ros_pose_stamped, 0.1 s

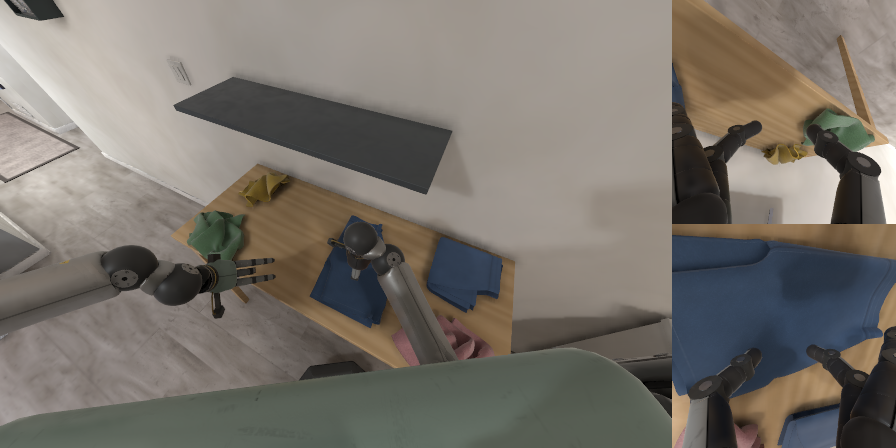R 464 -121 78, 25 -12 -96, 88 -40 28, 50, tips 0 -35 145, 23 102 129, 0 33 146, -23 102 129. L 447 245 123, 51 -10 -85, 5 99 -9, 50, tips 0 35 145, 23 -102 130, 0 -33 147, -23 -102 129. Base. Head -6 52. Camera 128 -7 723, 61 -7 -79, -10 -99 0
right_pose: {position: {x: 0.4641, y: -0.1207, z: 0.0783}, orientation: {x: 0.832, y: 0.536, z: 0.073, w: 0.120}}
right_gripper: {position: 0.0503}
right_thumb: {thumb_x: 0.0000, thumb_y: -0.0346, thumb_z: 0.1452}
right_index: {index_x: 0.0230, index_y: 0.1023, index_z: 0.1293}
right_middle: {middle_x: 0.0000, middle_y: 0.0333, middle_z: 0.1465}
right_ring: {ring_x: -0.0230, ring_y: 0.1024, ring_z: 0.1289}
left_pose: {position: {x: 0.4466, y: 0.2450, z: 0.1234}, orientation: {x: 0.011, y: 0.962, z: -0.051, w: 0.267}}
left_gripper: {position: 0.0502}
left_thumb: {thumb_x: 0.0000, thumb_y: 0.0351, thumb_z: 0.1446}
left_index: {index_x: 0.0230, index_y: -0.1022, index_z: 0.1296}
left_middle: {middle_x: 0.0000, middle_y: -0.0328, middle_z: 0.1465}
left_ring: {ring_x: -0.0230, ring_y: -0.1025, ring_z: 0.1291}
base: {forward: 0.0000, left: 0.0000, turn_left: 0.000}
head: {pan: -0.105, tilt: 0.908}

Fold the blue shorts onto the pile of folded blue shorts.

right_pose: {position: {x: 0.4652, y: -0.1176, z: 0.0777}, orientation: {x: 0.827, y: 0.544, z: 0.073, w: 0.120}}
right_gripper: {position: 0.0507}
right_thumb: {thumb_x: 0.0000, thumb_y: -0.0357, thumb_z: 0.1450}
right_index: {index_x: 0.0230, index_y: 0.1022, index_z: 0.1293}
right_ring: {ring_x: -0.0230, ring_y: 0.1027, ring_z: 0.1286}
left_pose: {position: {x: 0.4465, y: 0.2451, z: 0.1234}, orientation: {x: 0.011, y: 0.962, z: -0.051, w: 0.267}}
left_gripper: {position: 0.0506}
left_thumb: {thumb_x: 0.0000, thumb_y: 0.0352, thumb_z: 0.1446}
left_index: {index_x: 0.0230, index_y: -0.1028, index_z: 0.1293}
left_middle: {middle_x: 0.0000, middle_y: -0.0327, middle_z: 0.1466}
left_ring: {ring_x: -0.0230, ring_y: -0.1028, ring_z: 0.1288}
base: {forward: 0.0009, left: 0.0063, turn_left: -0.019}
head: {pan: -0.103, tilt: 0.906}
